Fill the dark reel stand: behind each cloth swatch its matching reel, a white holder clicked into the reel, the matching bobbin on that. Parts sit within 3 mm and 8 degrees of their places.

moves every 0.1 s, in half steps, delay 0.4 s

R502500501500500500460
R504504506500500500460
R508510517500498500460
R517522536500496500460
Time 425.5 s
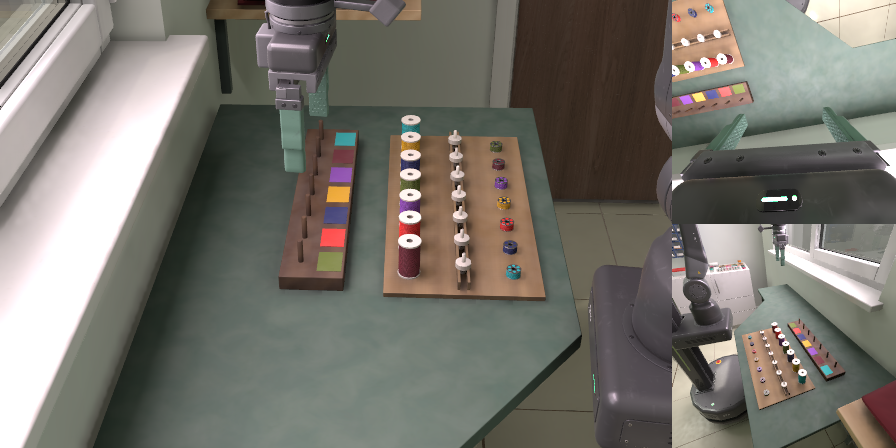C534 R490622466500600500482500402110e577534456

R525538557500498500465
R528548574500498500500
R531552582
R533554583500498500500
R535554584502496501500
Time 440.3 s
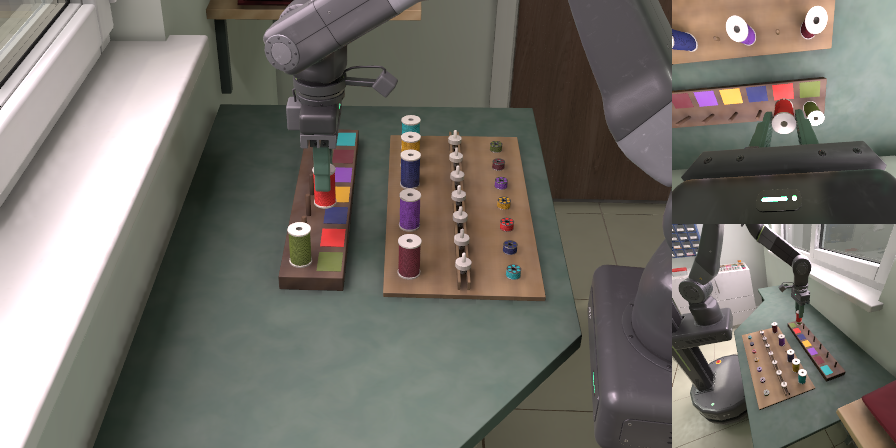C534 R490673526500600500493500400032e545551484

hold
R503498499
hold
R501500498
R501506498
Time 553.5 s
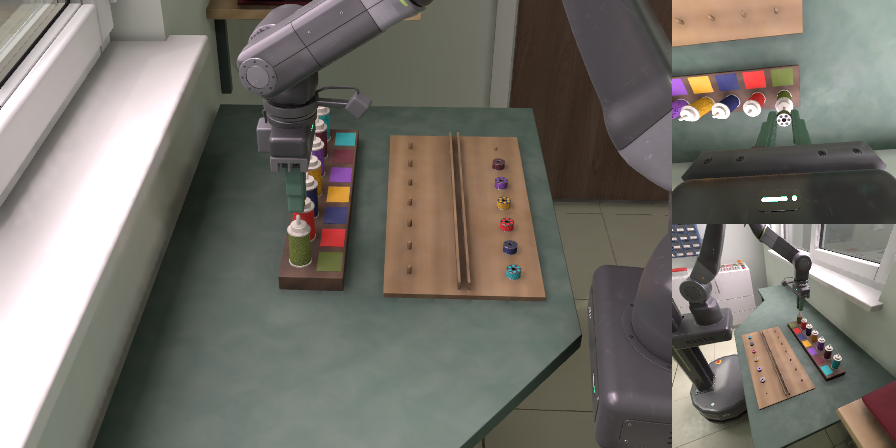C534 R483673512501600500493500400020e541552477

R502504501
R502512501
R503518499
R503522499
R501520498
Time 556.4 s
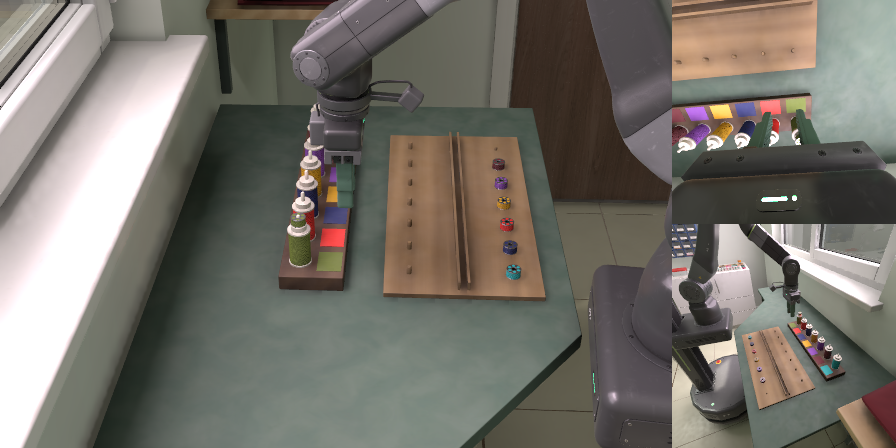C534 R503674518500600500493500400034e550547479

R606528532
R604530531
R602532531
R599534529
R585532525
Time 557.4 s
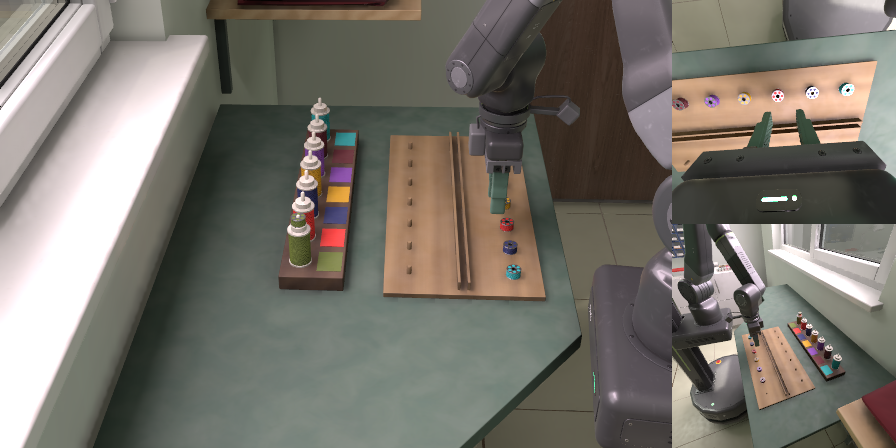C534 R556690535500600499493499400034e565546498

hold
hold
hold
hold
R498500499
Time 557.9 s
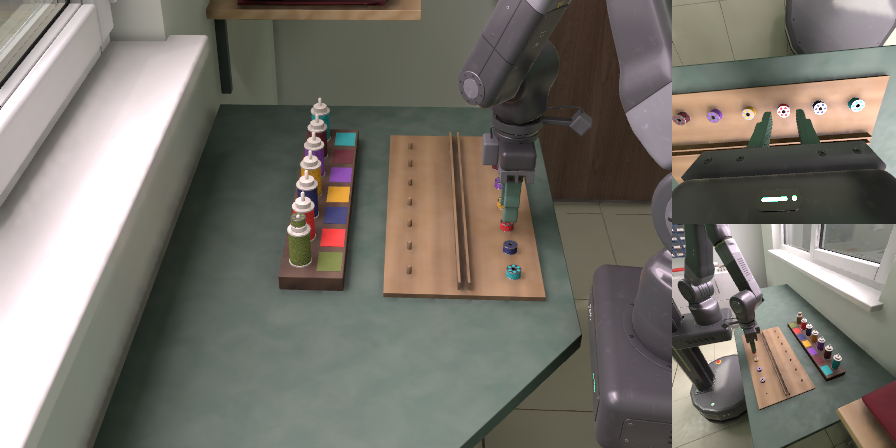C534 R559694536500600500493500400034e565548504

hold
R498500499
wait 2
R501498498
R501504498
R501514498
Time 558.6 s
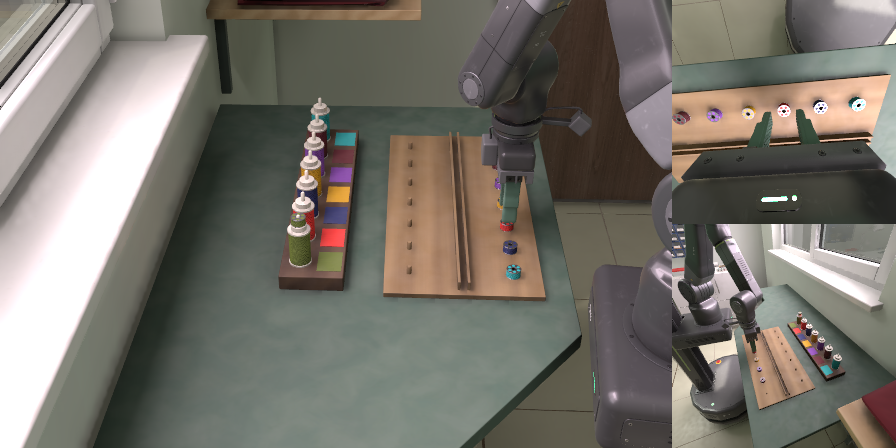C534 R559694536500600500493500400034e565549504

R502522496
R502526496
R501522498
R501514498
hold
R501500498
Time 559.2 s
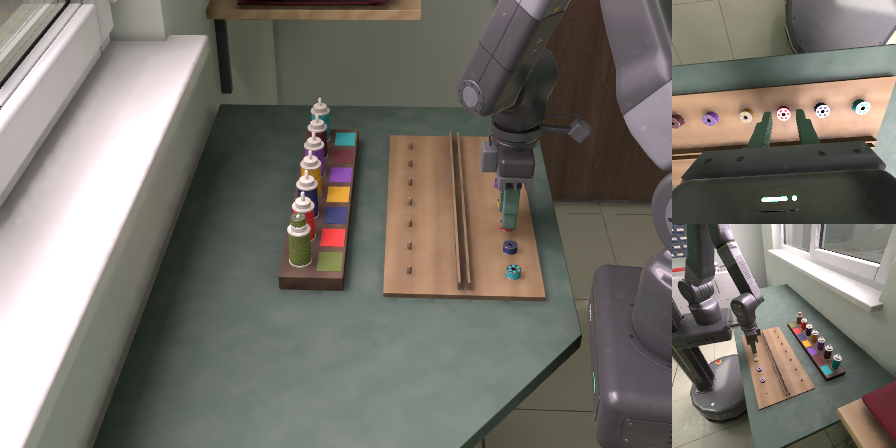C534 R559697536500600500493500400034e563550506

R501500498500500500483
hold
hold
hold
hold
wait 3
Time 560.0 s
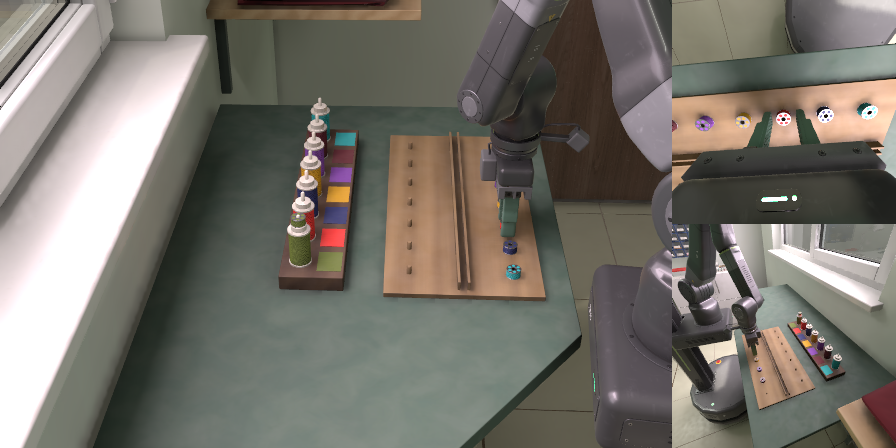C534 R559700536500600500493500400034e560553509

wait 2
R501486498
R496470498
R485448495
R468432494
R443430490
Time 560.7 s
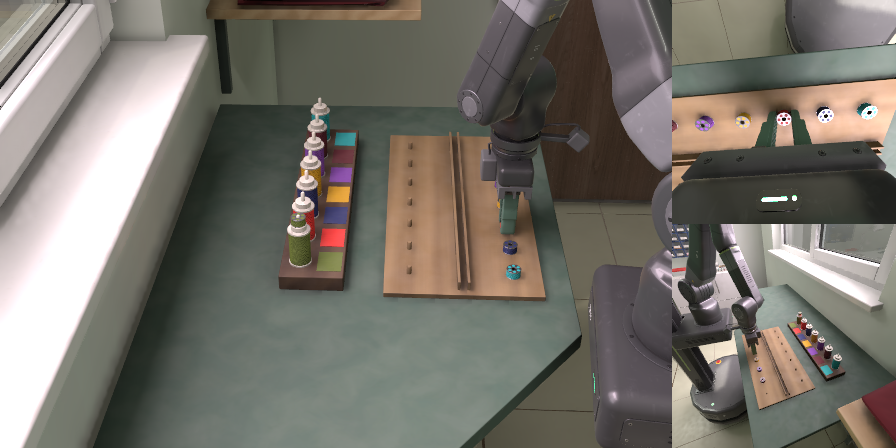C534 R559700536500600500493500400020e561553509

R422438487
R407448487
R403456487
R398464487
R397470485
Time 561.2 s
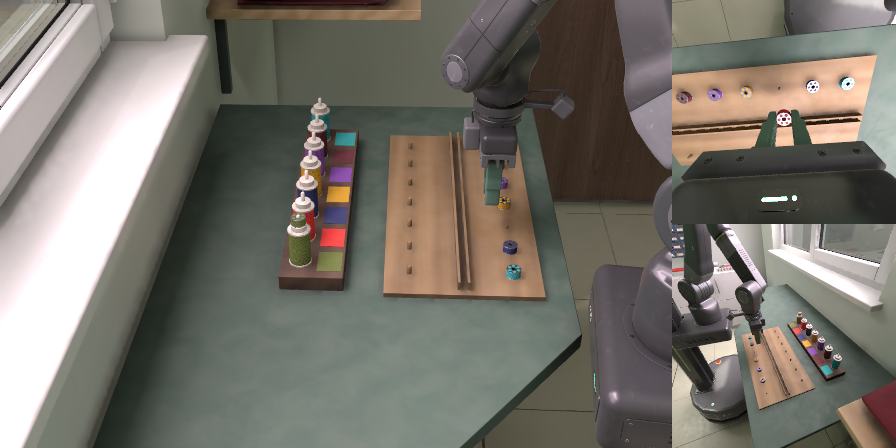C534 R550685535500600500493500400020e566545496

R395474484
R395478486
R395482486
R395486486
R399490485
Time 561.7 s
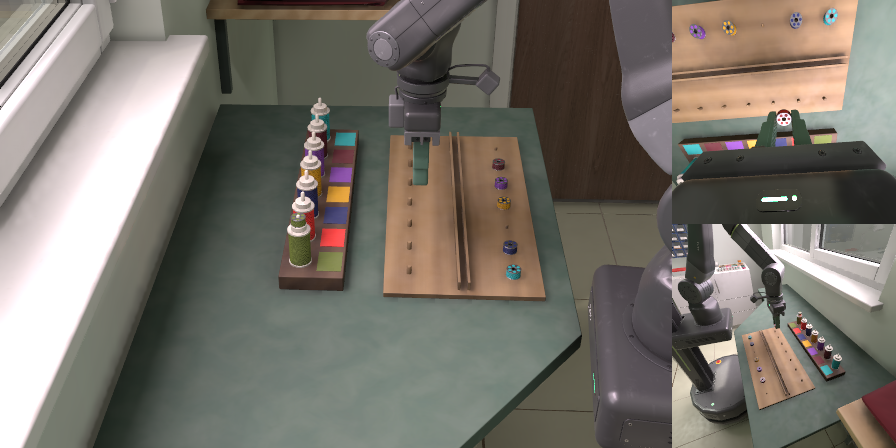C534 R523675531500600500493500400020e561544487

R405494486
R420500488
R441506491
R468512494
R488516497
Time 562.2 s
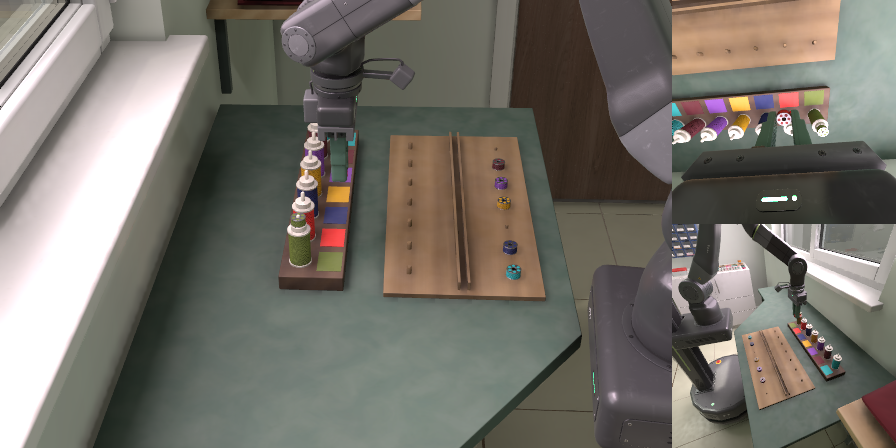C534 R495671528500600500493500400020e549549484

hold
R503502499
hold
hold
hold
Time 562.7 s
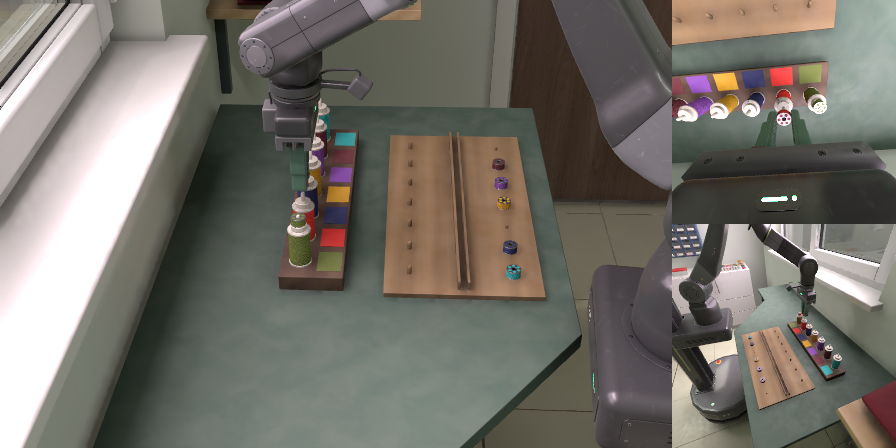C534 R484674526500600500493500400020e540554484

hold
hold
R503498499
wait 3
R501506498
R501514498
R501520498
R503522499
R503520499
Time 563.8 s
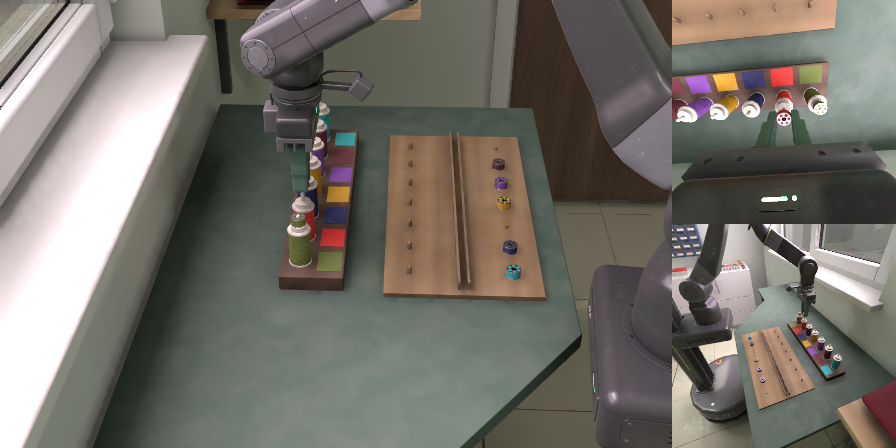C534 R484674526500600500493500400020e540554484

R503514499
R501506498
hold
hold
hold
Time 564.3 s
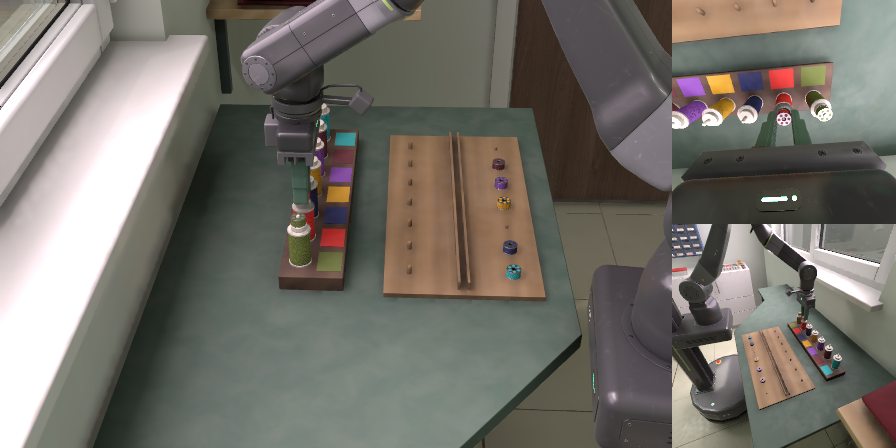C534 R484680526500600500493500400020e538557486

R503498499500500500514
hold
hold
hold
hold
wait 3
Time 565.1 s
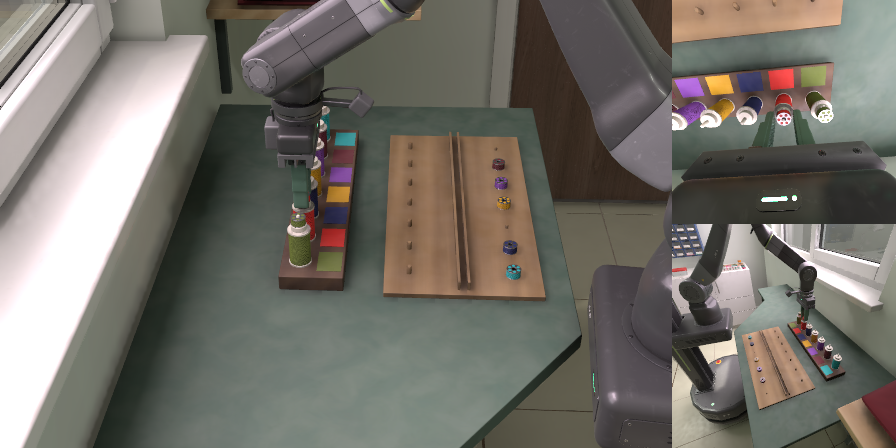C534 R484680526500600500493500400034e537557486

R501486498
R503472499
R516464498
R534466498
R562476495
R587488493
R602502493
R604512492
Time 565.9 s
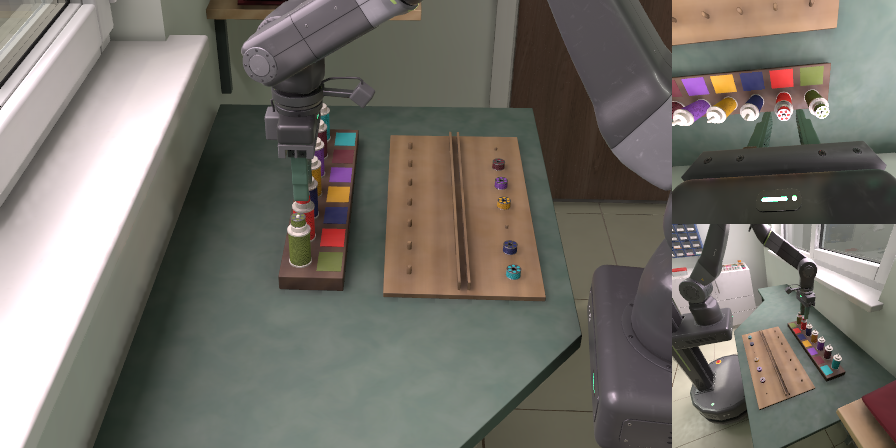C534 R485676526500600500493500400034e540555485

R604518492
R604522492
R604524492
R602528493
R602530493
